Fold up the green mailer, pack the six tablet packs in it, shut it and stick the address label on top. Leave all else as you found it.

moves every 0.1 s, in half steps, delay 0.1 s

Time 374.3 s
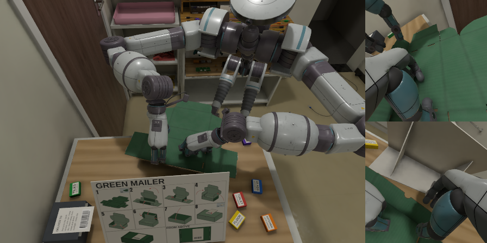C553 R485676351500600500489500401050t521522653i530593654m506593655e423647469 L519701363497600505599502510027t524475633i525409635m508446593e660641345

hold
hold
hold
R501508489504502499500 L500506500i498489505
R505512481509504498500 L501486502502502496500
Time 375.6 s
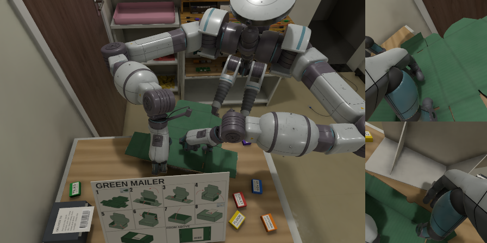C553 R488684344504599516481516403050t521522653i530593654m506593655e428647456 L520698365500600500598500482028t525475633i524409635m508446593e658641345

R501524504512506498500 L501532502
R502522506512506498500 L500528500
R504506517512504498500 L503526500
R506490529509502498500 Lt499500501
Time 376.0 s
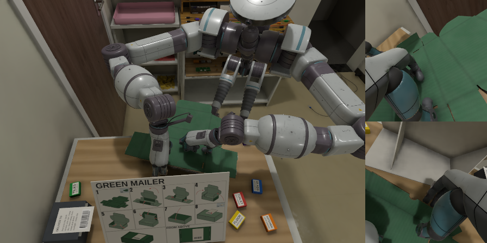C553 R488687346506597524478524406050t521522653i530593654m506593655e429647454 L519701366499600500598501480027t525475632i525409633m508446593e658643345

R506482539507500499500 Lt500499501m500500499
R508488545506500498500 Lt500497500i500503501m500500497
R508498545504500499500 Lt500494500i501505500m500501496
R510508544e489496527 Lm500500496
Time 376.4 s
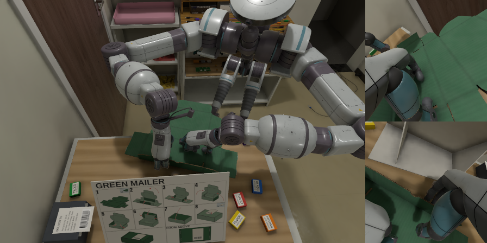C553 R490685354507596528478528407052t521522653i530595655m506595655e427647458 L519701366499600500598501481026t525474632i525409633m509446591e658643345

R509516539i499498500m500497499 Lt500496500i500504501m500500496
R507520533i499497500 Lt500498501i500501502m500500496
R506524526m500494499 Lt500500501i499499502m500500496
R505524522i500498500 Lt500501502m500500496
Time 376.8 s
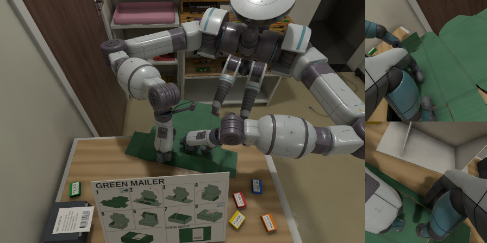C553 R492687362506596527478528406054t521522653i529594655m505598655e425647463 L520701366500600500598500480021t524471631i526413632m509446585e658643345

R505528519m501491499 Lt500502502i499498503m500499498
R504530517m501489499 Lt500503502m500500501
R502518506500500500500i501495500m501487499 Li499497503m500500503
R499504493496500501500i501494500m501486499 Lm500500504
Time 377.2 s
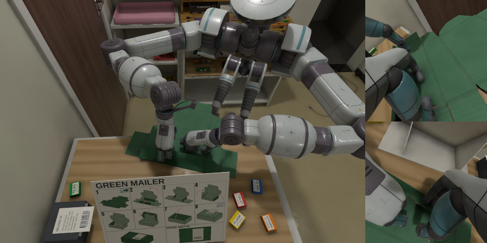C553 R492688363506597524477525406055t521522653i529596655m506600655e425648465 L520701366500600500598501480021t524471631i526413632m509446584e658643345

R494492477490500500500m501485498 Lm500500504
R492482462486500501500i500496499m500487497 L502522499
R489482455484500503500i500501500m500492498e502494493 Lt500503502m500500502
R486482455483498504500i500503500m500496499e500492497 Lm500500502
